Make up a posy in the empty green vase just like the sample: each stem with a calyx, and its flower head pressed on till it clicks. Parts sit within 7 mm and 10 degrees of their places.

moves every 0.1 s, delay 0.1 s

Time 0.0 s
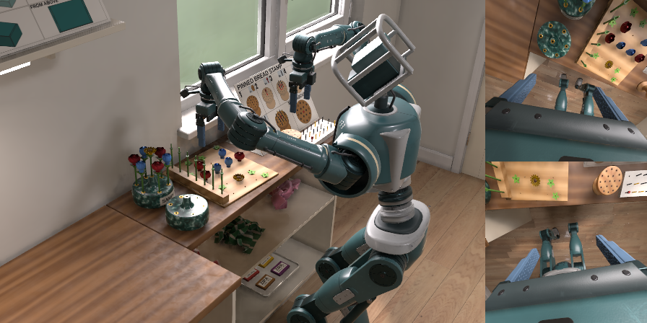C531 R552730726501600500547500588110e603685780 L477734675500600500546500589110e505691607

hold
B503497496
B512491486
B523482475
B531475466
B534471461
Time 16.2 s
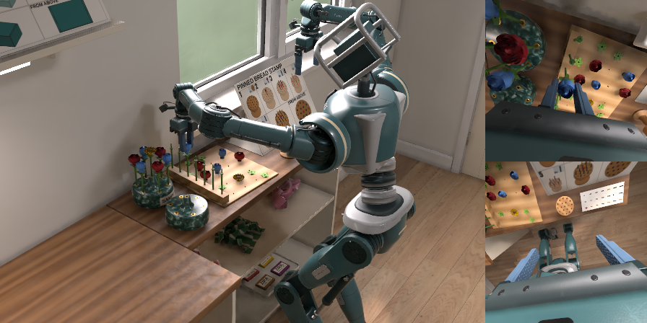C531 R561715769501600500561500579110e621683806 L453771721500600501561500580029e482708652

L500511499
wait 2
L500507499
L500497499
L500484499
L500473500
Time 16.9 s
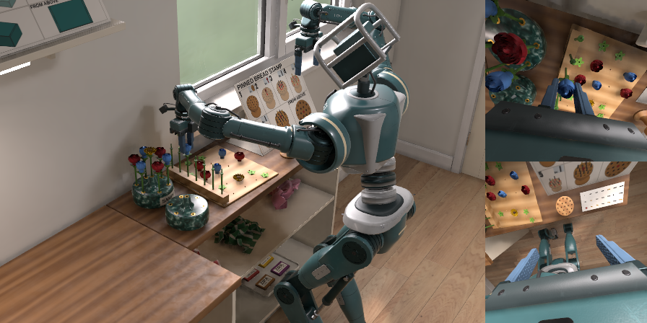C531 R560715770501600500561500579110e622684806 L453771721500600500561500580029e481708652

L501471498e504485498
L499478488
L498484475
L497487462
L496486454
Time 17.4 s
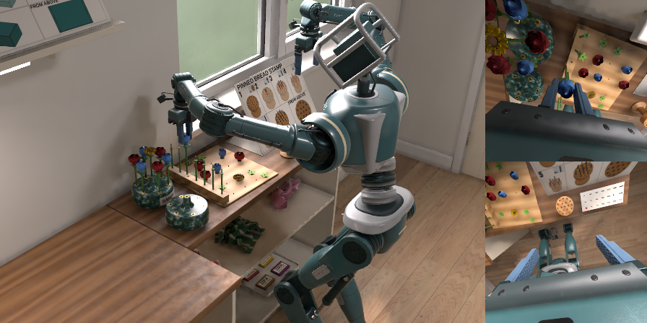C531 R560715770501600500561500579110e622684806 L452759713500600500561500580029e483703646

L496487451
L496488451
L496488452
L496488452e513504463
L496488452e514505466
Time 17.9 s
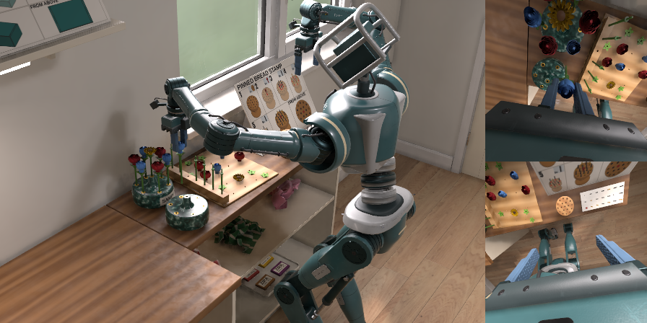C531 R560715769501600500561500579110e622683806 L450751683500600501560499580029e489705619

L496489451499500501500e514509468
L496491451e515512469
L497494454e514513473
L497505463e512515478
L497516474e509514484
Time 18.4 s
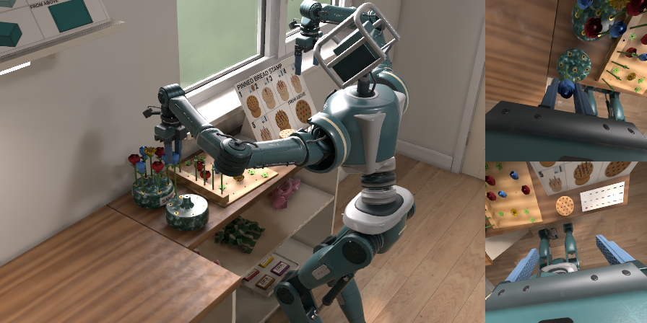C531 R561715769501600500561500579110e622683806 L449747660500600501560500580029e495710605

L498522487e506510490
L500522497
L500514500
hold
hold
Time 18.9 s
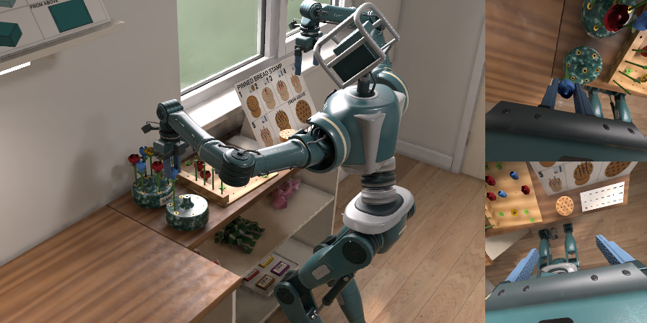C531 R560715769501600500561500579110e622684806 L448757655500600500561500580029e498715600

hold
hold
L502504504
L503510506
L502515504
L501519501
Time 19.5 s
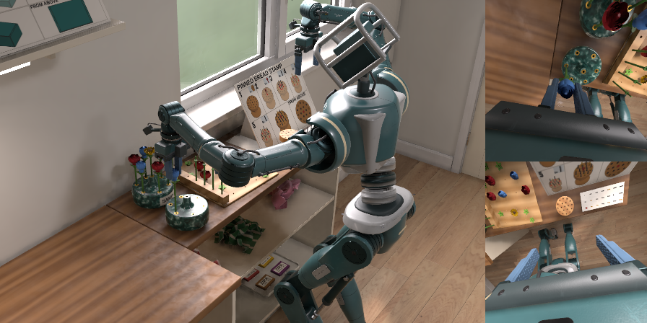C531 R561715769501600500561500579110e622683806 L449759656500600500561500580029e498715600

L500519500
L500519500
L500516500
L500513500
L500507500
